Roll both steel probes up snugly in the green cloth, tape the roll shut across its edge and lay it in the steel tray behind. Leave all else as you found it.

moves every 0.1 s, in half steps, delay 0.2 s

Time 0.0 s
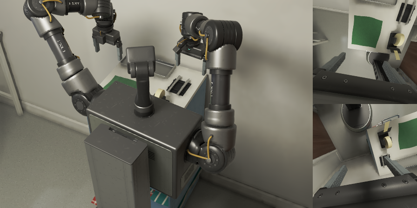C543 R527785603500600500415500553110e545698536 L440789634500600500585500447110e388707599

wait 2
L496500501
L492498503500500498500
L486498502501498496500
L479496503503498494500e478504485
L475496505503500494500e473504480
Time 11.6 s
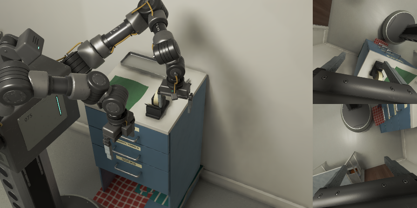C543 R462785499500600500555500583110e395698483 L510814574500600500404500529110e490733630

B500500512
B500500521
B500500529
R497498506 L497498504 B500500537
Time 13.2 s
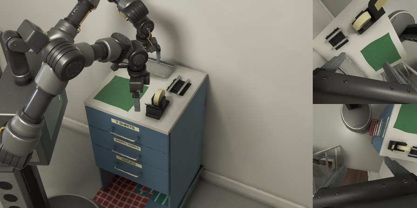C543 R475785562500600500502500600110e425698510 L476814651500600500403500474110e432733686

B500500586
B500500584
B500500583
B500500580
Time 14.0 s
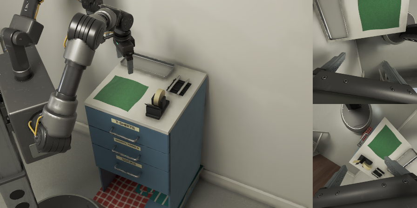C543 R458785614500600500455500589110e438698546 L416814694500600500427500432110e361733704

B500500559
B500500552
L502498498 B500500546
B500500538
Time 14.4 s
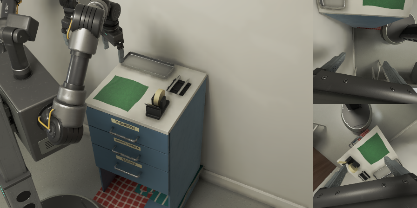C543 R445785631500600500440500580110e438698560 L390814701500600500441500419110e333733701

R502500498 B500500531
L502500498 B500500523
B500500515
R503500496 L504500499 B500500507
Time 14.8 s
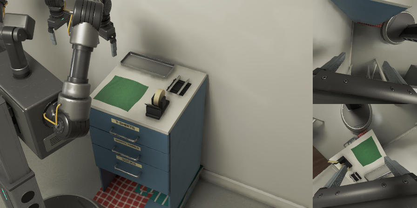C543 R436785639500600500431500573110e437698570 L374814704500600500450500414110e316733697

hold
hold
hold
hold
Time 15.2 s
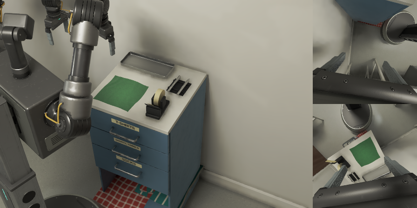C543 R435785641500600500430500571110e436698571 L371814704500600500451500413110e312733695

R535508509500538500460 L523504463500500500460
R572518518500578500460 L549506424500500500460
R596524522500596500460e565540527 L564510404500500500460
R598526522500596500460e568548530 L568514403500500500460
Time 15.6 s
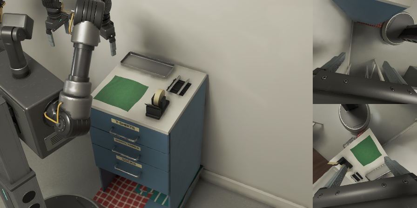C543 R439786642500600500444500583108e438699572 L374815699500600500451500413109e314732695

R592530521500596500460e564554531 L562518406500500500460
R586536522500596498463e554556532 L557522409498502500460
R584546522500594498500 L555526409498502500462
R586556522500592498500 L557530409e600494482
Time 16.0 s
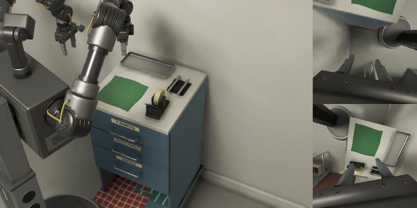C543 R459792646499600500511501599055e452708578 L388818679500600501451501413052e329729695

R590564523500594498500 L557534411e600500480
R590566523502594498500 L552534418e596506477
R584568522504588499500 L534522448
R578574521508584499500 L513510478
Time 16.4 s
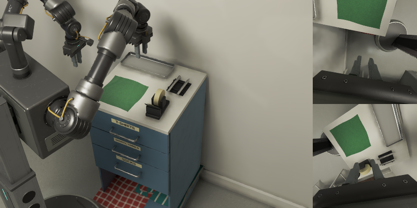C543 R477804651500600500572501570034e461722586 L399824661500600501451500413022e350728691

R572578522512580500500
R569582524514576498500
R572584522516574498500 L500498498
R572586522518572499500
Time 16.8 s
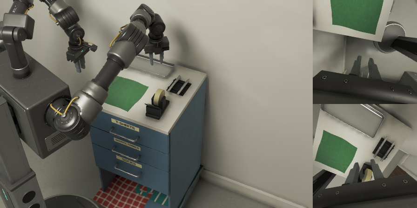C543 R493820655500600505599499516034e470739590 L402827656500600500451500413022e359729689

R570582522518570499500
R564574519516564498500 L500500500
R542548514510542497500
R519520509507518497500
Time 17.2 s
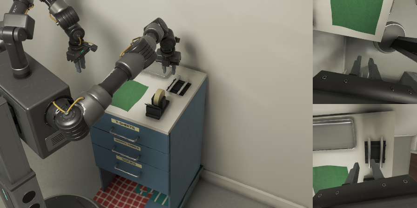C543 R508838659506599515593499464034e478756591 L402826655500600500451500413022e359729689

R503502507502504498500
hold
hold
hold
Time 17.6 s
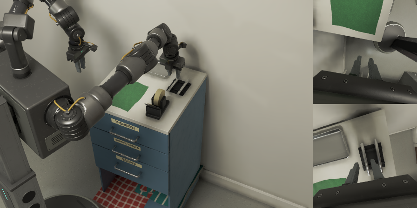C543 R512842661509598517587500452034e478763593 L402827656500600500451500413022e359729689

hold
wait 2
R498498500
hold
hold
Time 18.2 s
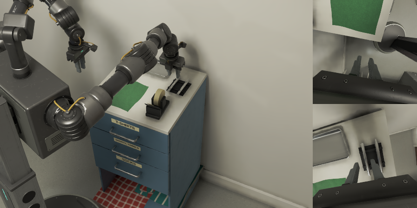C543 R512842661509598517588500452034e478763593 L402827656500600500451500413022e359729689

hold
R500524500
R502550500
R502564500
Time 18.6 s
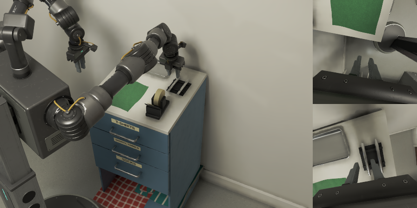C543 R512842661509598517588500452034e478763593 L402826656500600500451500413022e359729689

R502558500
R500536500
hold
hold
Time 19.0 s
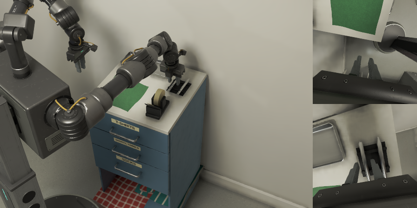C543 R512854661509598517588500452034e477771594 L402827656500600500451500413022e359729689

hold
R500500500500500500466
hold
hold
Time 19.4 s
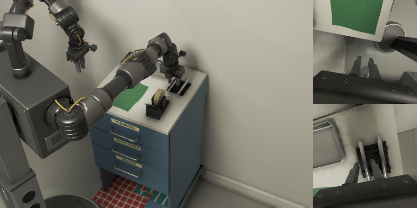C543 R512855661509598517588500452034e477772594 L402826656500600500451500413022e359729689

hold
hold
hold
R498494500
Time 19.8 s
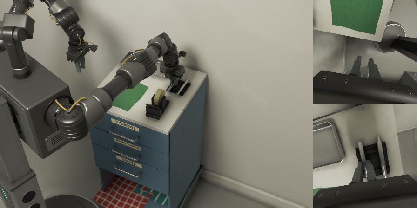C543 R512855661509598517588500452011e477772594 L402827656500600500451500413022e359729689

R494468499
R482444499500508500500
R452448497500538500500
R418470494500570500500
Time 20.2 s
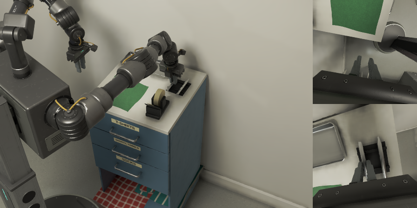C543 R511851661510598517587500451011e478770594 L402827656500600500451500413022e359729689

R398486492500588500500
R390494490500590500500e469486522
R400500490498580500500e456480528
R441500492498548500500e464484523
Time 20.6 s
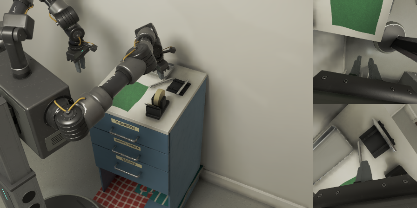C543 R497845660516598512560500420000e478764593 L402826656500600500451500413022e359729689

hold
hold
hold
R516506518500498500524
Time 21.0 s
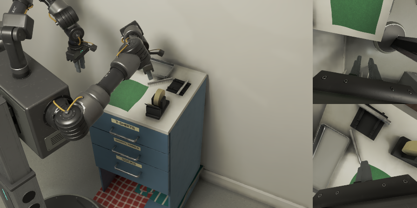C543 R484845659520598505527500404000e472761597 L402827656500600500451500413022e359729689

R529510536500498500500
R536516544500498502500
R537514540
R524506528502496500500
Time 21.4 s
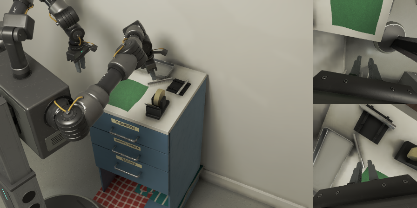C543 R488846663519598505528500404024e468763600 L402826656500600500451500413022e359729689

hold
R504498503500500498500
Re498496502
hold
